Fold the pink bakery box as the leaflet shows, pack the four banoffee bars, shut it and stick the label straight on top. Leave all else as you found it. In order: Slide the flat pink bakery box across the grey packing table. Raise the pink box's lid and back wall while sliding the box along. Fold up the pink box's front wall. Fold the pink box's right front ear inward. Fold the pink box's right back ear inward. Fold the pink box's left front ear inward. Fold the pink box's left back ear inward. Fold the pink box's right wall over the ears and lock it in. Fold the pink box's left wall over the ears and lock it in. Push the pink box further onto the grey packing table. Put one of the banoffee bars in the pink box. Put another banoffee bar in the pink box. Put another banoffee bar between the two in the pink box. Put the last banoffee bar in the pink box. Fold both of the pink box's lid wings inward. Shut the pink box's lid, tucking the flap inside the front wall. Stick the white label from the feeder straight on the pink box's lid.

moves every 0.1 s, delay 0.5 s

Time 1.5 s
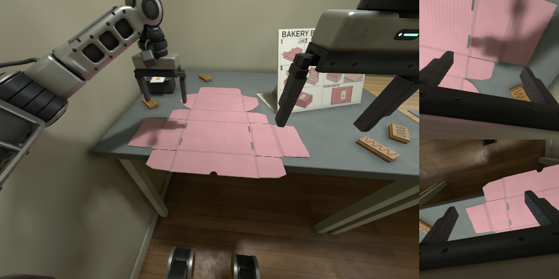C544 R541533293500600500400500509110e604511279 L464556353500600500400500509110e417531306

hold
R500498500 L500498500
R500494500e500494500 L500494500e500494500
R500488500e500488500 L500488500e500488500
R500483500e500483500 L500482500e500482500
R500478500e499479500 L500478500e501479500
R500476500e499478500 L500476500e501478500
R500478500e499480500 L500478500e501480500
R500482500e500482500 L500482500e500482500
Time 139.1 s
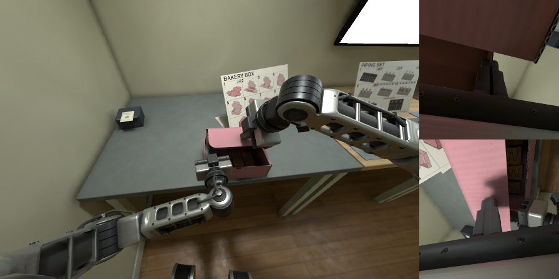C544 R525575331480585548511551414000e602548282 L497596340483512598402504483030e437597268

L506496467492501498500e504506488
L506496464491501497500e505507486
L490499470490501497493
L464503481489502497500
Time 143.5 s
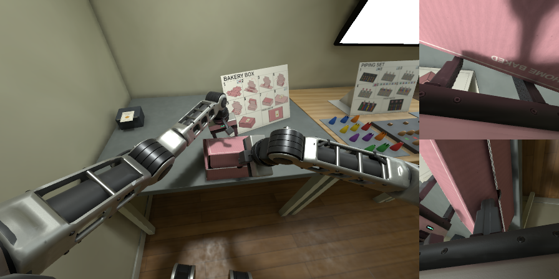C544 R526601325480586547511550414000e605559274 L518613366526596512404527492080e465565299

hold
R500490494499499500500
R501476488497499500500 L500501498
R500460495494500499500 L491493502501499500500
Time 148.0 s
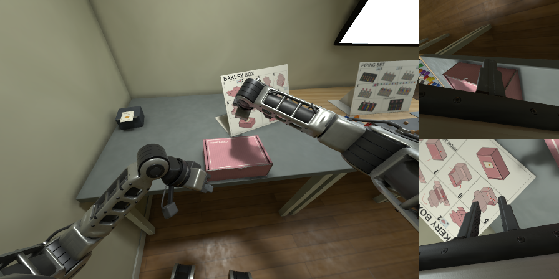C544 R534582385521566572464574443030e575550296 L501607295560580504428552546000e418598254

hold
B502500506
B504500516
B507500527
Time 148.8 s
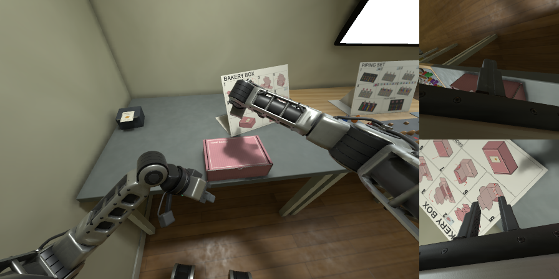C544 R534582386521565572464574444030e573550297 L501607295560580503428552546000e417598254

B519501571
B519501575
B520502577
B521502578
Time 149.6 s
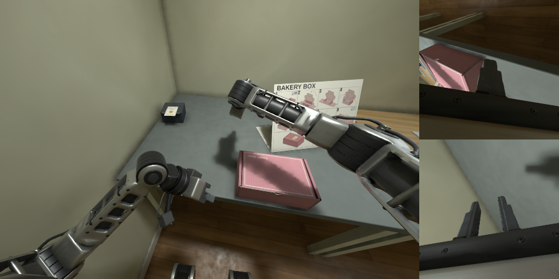C544 R533582386522566572464574444030e573550296 L501607295560580503428553546000e417597254

B515501557
R501500500 B513501549
B511501539
B508500529
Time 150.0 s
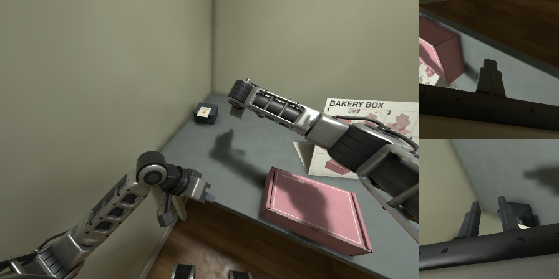C544 R533582386522566572464574444030e573550296 L501607295560580503428553546000e417597254

R501500500 B504500517
R502499499 L501500499
R502499499
L501500500
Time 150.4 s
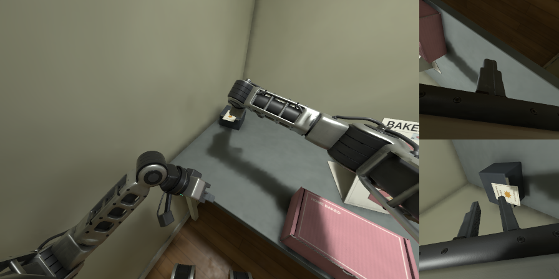C544 R533582386522566572464574444030e574550296 L501607295560580503428553546000e417597254

hold
hold
R500503500502500499500
R501516500509499494500
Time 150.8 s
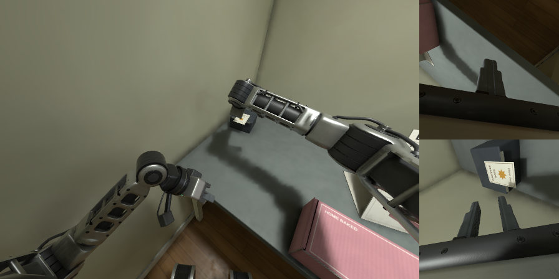C544 R534582386522565572464574444030e574550296 L501607295560580503428553546000e417597254

R501530500517498489500
R501538499522498487500
R500537499523497486500
R500534501521497487500
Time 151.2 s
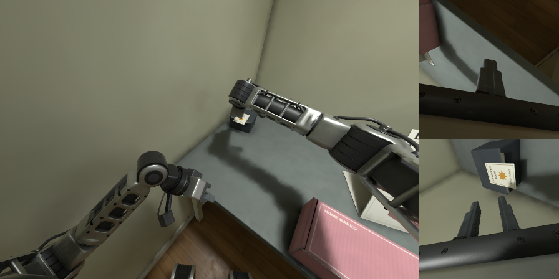C544 R534582386522565573464575445030e574551296 L501607295560580503428553546000e417597254

R501530505519498488500
R502522511515499491500
R504512516510499495500
R506504519
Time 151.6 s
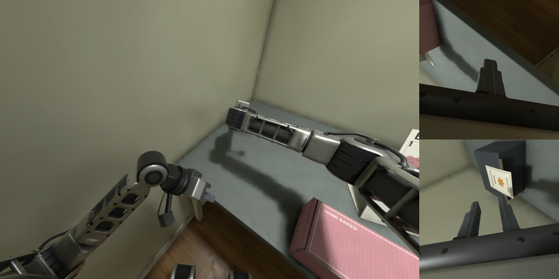C544 R534597385529536589481593468030e573562292 L501607295560580503428553546000e417598254

R507501517501500499500
R504499511
R501500504500500500470
hold
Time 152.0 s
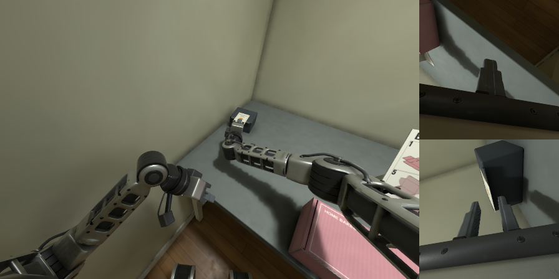C544 R535607390530511595494599490030e563570290 L501607295560580503428553546000e418597254

hold
hold
hold
hold
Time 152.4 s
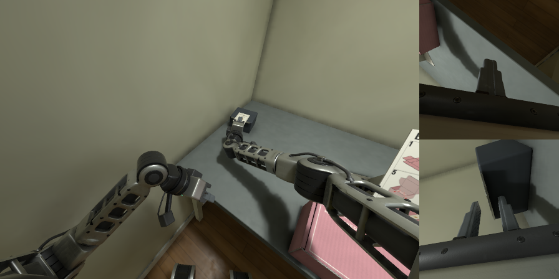C544 R537607395530510595495599491012e558569290 L501607295560580503428553546000e417597254

R500499499
R499490497
R497479493e519490504
R495472491499500500500
R495470491498500501500
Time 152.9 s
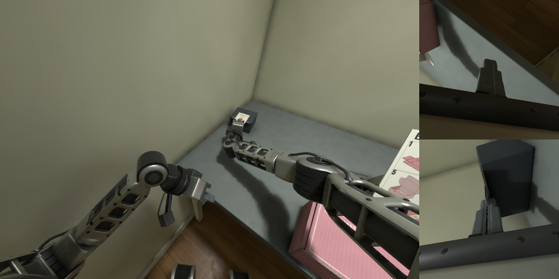C544 R537607395530509595495600492000e558569291 L501607295560580503428553546000e417597254

R494470485496500502500
R492471476494500503500
R489478466493500504500
R488486463493501504500
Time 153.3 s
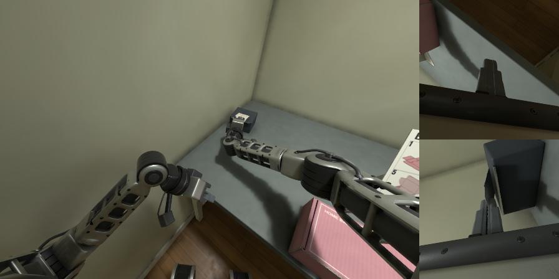C544 R536599392530510595495599491000e565566292 L501607295560580503428553546000e417597254

R493493476
R498498492499500501500e502497501
R500501500
R500500501500500500500
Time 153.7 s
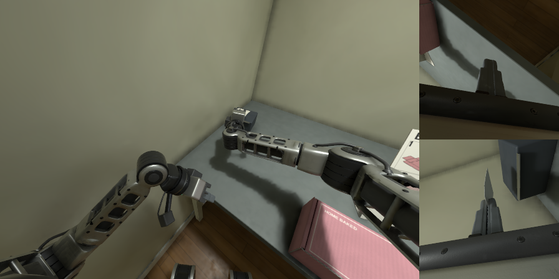C544 R532587382529520594490598483000e575562291 L501607295560580503428553546000e417597254

B499500500
B493500500
B481500500
B468500500
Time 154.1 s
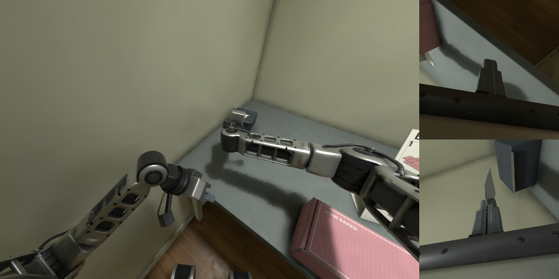C544 R530586376528524593488597479000e577561291 L501607295560580503428553546000e417597254

B456500501
B447500501
B441500501
B438500501
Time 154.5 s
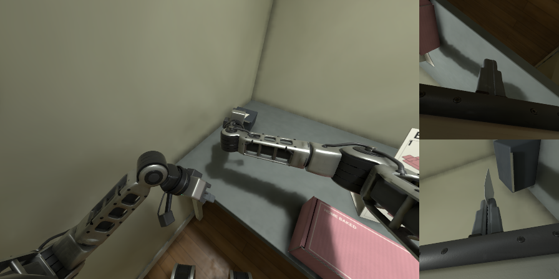C545 R530586376529524593488597479000e577561290 L501608295560580503428553546000e417597253

B437500501
B440500501
B447500501
B456500500
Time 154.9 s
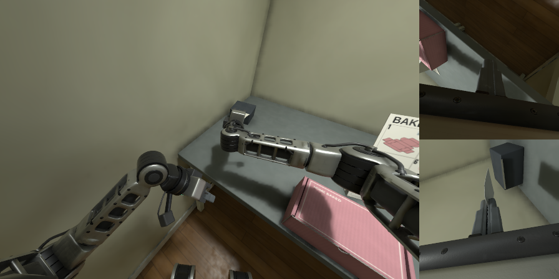C544 R530586376529524593488597479000e577561291 L501607295560580503428553546000e417597254

B466500500
B478500500
hold
B500500494
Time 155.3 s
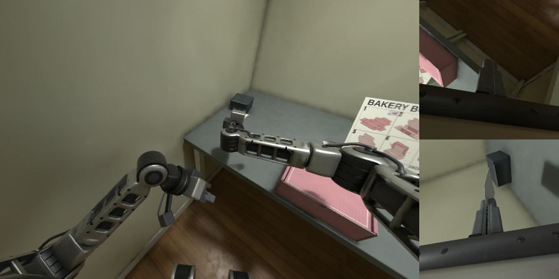C544 R530585376529523593488597479000e577561291 L501607295560580503428553546000e418598255

B502500482
B500500468
R501500499 B499500457
L501500500 B499500447
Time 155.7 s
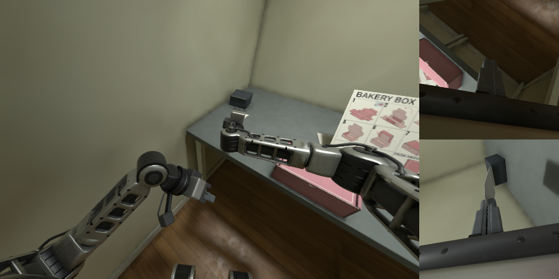C544 R530585376529523593488597479000e577561292 L501607295560580503428552546000e418598255

R501500500 B500500438
B500500431
R501500500 B500500426
R501500499 B499500424
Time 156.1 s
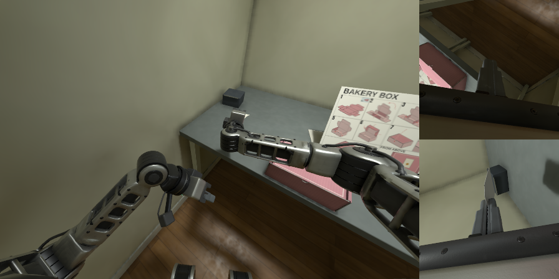C544 R530586376529524593488597479000e577561291 L501607295560580503428553546000e417598254

R501500499500501500500 B499500425
B500500428
B501500433
R499500501 L500500500 B500500440
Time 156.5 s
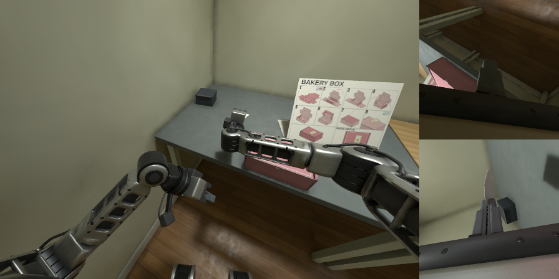C544 R531586376529524593488597479000e575561293 L501607295560580503428553546000e417598252

B500500448
B500500459
R499500500 B500500471
B500500484
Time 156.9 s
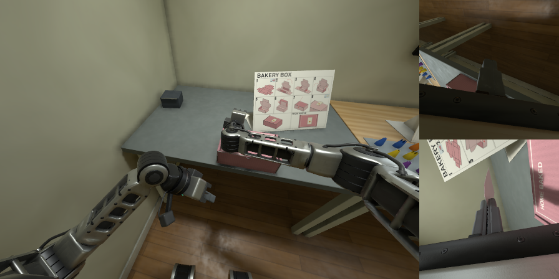C544 R531586376529524593488597479000e577561291 L501607295560580503428553546000e418598254

R498500500 L499500500
hold
L499500500
R500500500500499500500
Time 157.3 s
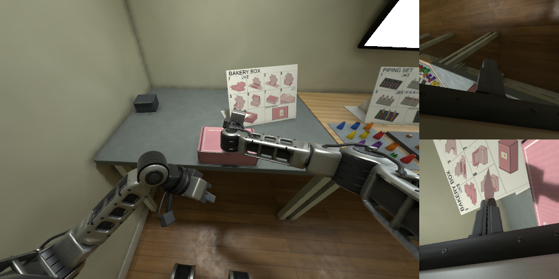C544 R530586376529524593488597479000e576561291 L501607295560580503428553546000e417598254

hold
hold
R497501493500496500500 L493489520507510503500
R493502486501492500500 L485478540514520507500
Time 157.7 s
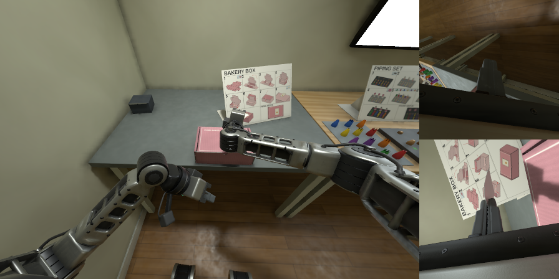C544 R530586376529524593488597479000e577561291 L501607295560580503428553546000e418597254

R492504484501490500500 L482473550516523508500
R492503484501489500500 L484473549516524508500
R491502483501489500500 L487475552517524508500
R491503483500489500500 L492480555517523507500
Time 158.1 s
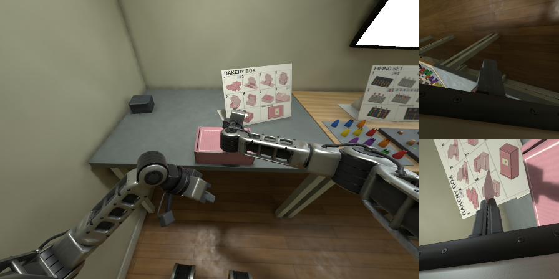C544 R529586374525524594489597479000e578561291 L499604301558581503432547557000e417596258

R492503483500490499500 L500486558516522507500
R492503483501490499500 L506491560515521507500
R492503484501489500500 L510494561514520507500
R492502484501489500500e513496494 L511496561514519506500
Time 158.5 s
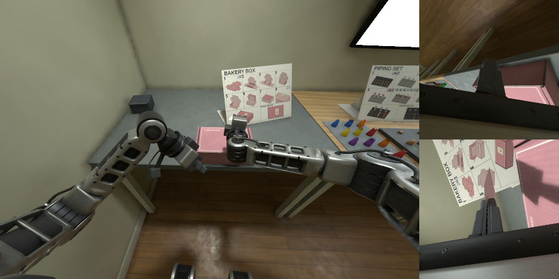C544 R525587367509522597493597478000e585562287 L492593323549587504454522586000e416584280

R492502483501490500500e512496494 L512497561515519506500
R492502484501491500500e511498493 L511497557514518506500
R495502490500494500500 L508498536509511504500
hold
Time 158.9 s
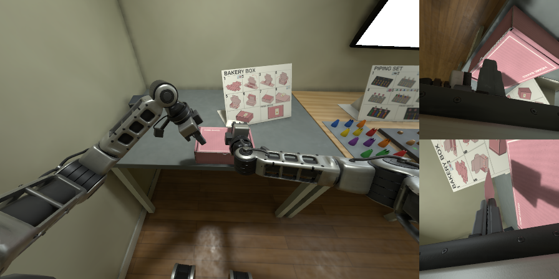C544 R522588360496521598496598478000e591562283 L494590346543590508479502598000e424571296

hold
L500501500
R500500500
R500502500 L503502500
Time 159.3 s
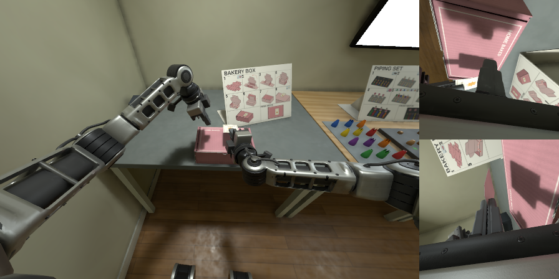C544 R519589354483521596499598479000e595561281 L498588368538591513504484599000e436559305

R500512499500499500500 L515506500500500501500
R501523499 L529511500
R502525499 L536513500501500502500
R501521499 L534514500501499502500
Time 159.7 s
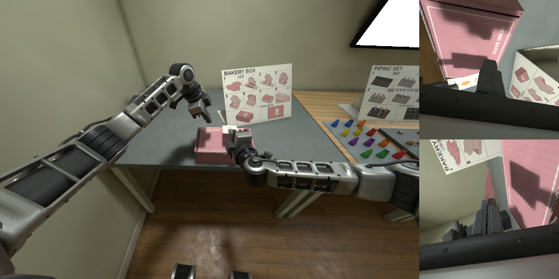C544 R519589354483521596499598479000e596561281 L498588368538591514504483598000e436559305

R499517498 L529515500
R499514498 L523518500500499501500
R500507499 L513521500
L504521500
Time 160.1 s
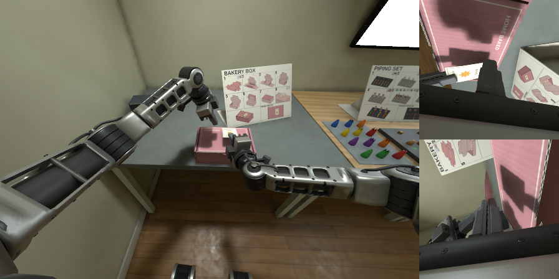C544 R520598354483521596499598479000e595565279 L510593368536592515504483598000e444559306

L500517500
L500511501
L500506500
R500500500500500500513
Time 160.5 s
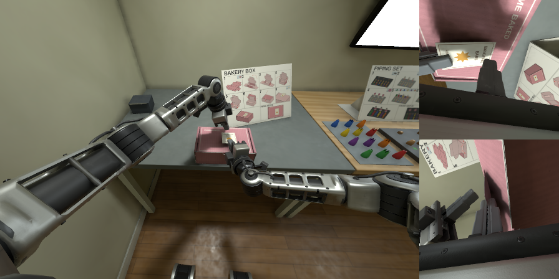C544 R519603353482521596499598479000e593568278 L519601368534593515503483598000e454559305

R500499500e500497502
R500498500e500497503
R500498500e500499501
R501498498e501500499
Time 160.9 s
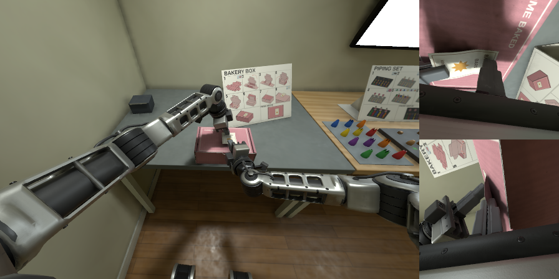C544 R519602353482521596499598479000e594568278 L519605368535593515503483598000e455560304

R503498488e505500496
R504500475e509502491
R502500460e510506487
R499501454e508509485
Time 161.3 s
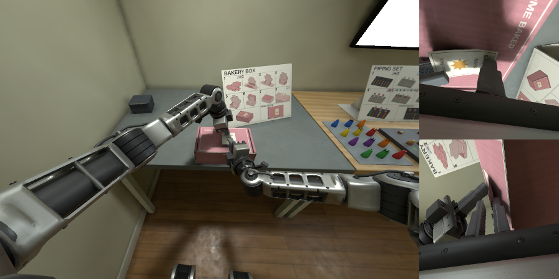C544 R519602353482521596499598479013e594567279 L519605368535593515503483598000e454561304

R498517468e500514488
R499532489e493515493
R499527507
R500513515
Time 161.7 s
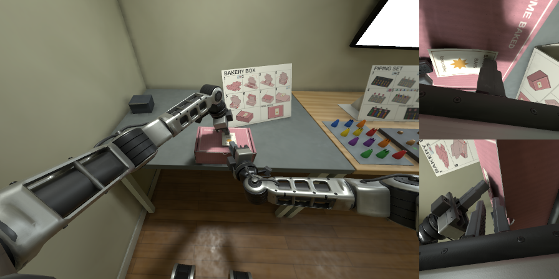C544 R520601342482521596499598479013e597568275 L519605368535593515503482598000e454560304

R501504512 L500502502
L500502503
L499502497
L499503488
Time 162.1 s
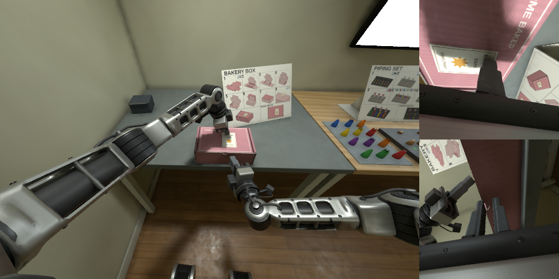C544 R520611336482520596499598479013e596573272 L519605368535593515503482598000e454560304

L499503481
L499504479
L499504480
L499504480
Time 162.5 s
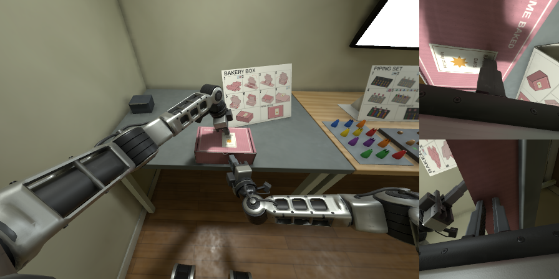C544 R520612338482521596499598479013e595573273 L519605368535593515503482598000e454560304

L499504479
L500504479
L499504479
L499504480
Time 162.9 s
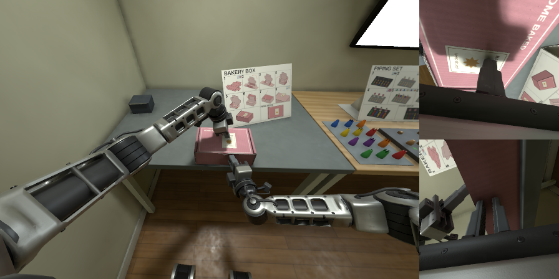C544 R520611338482521596499598479013e595573272 L518605361535592516503482598000e449566302

L499504487
L500503494
L500499498
R499498500 L498492499499501500540
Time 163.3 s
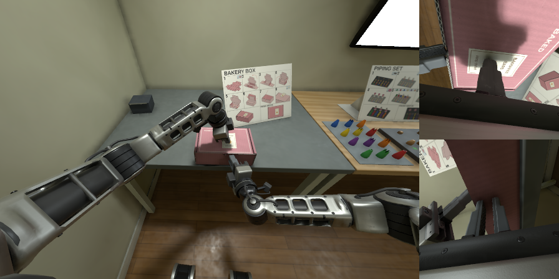C544 R520612338482521596499598479013e595573272 L518605352535592516503481598000e445570300

R500493493 L489479502500500500540
R503486486499499500521 L475469504500500499540
R516482488495497500500 L458471505500500499540
R529479495491495499540e537465489 L445478505501500499537
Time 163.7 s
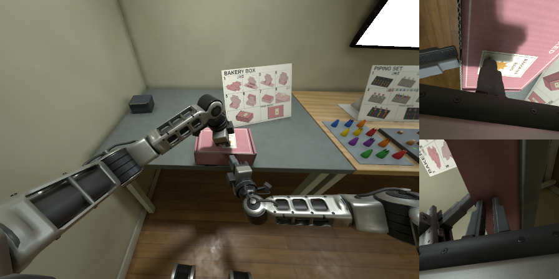C544 R520611338482521596499598479013e595573272 L518605350535593515503482598000e443571299

R537478499489493499523e543454483 L439481504501501499500
R540479500488492499525e542451476 L438481504501501499500
R541479501487492500500 L439481504501500498500
R537480501488493500500 L443483504
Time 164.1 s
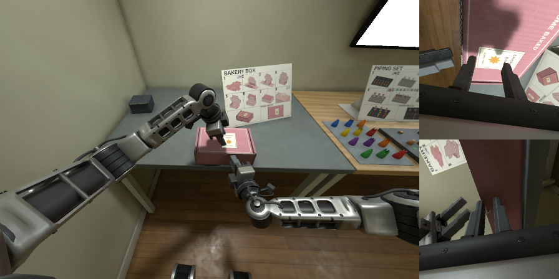C544 R523606334481524595500597476034e601569270 L507594352535592516503482598072e435569300

R523487500493495500500 L465489503
R508496500 L488497501500501500500
hold
hold
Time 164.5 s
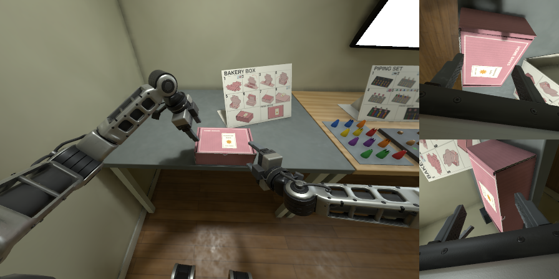C544 R542595334470542585505590457080e618549261 L477585354538591518503479598080e416567295

hold
hold
L527506503499499501460
L554512507499499501460
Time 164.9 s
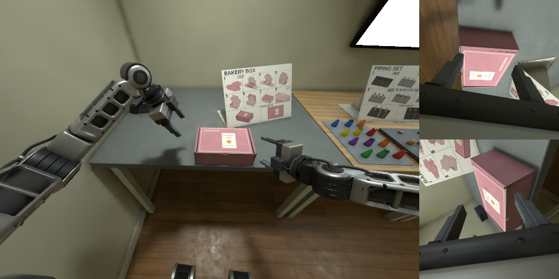C544 R546593334467546583507588454080e622542255 L471583354538591518504479598080e410565293

L567514508499500501460
R500500500 L565513508499500501460
L564512508500499501500
L564513508500499501500
L563516507499499501500
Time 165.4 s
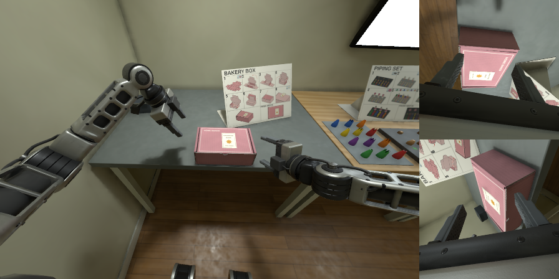C544 R546593334467546583507588454080e623542255 L479585355538591517503480598056e419566297

L556519507
L535524504500500501500
L513527502
L502523501
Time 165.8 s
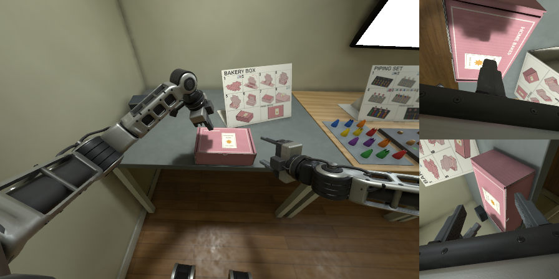C544 R546593334467546583507588454080e622542255 L511592359536592516503482598000e441564303

L500515501
L500507500
L500501500
L500497502
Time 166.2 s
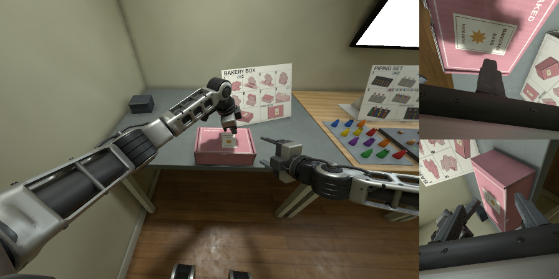C544 R546593334467546583507588454080e622542255 L526600361534593514503483599000e456562303

L500492505
L501492512
L501497518
L501502513
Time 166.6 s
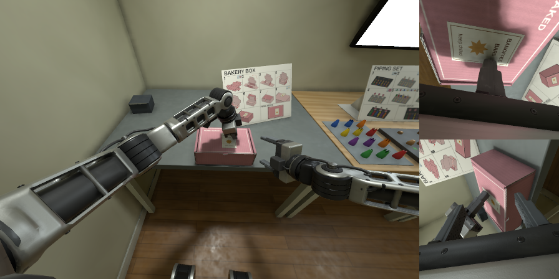C544 R546593334467546583507588454080e622542255 L526605361535593515503483598000e457563302

L500505505
L500506501
L500506501
hold
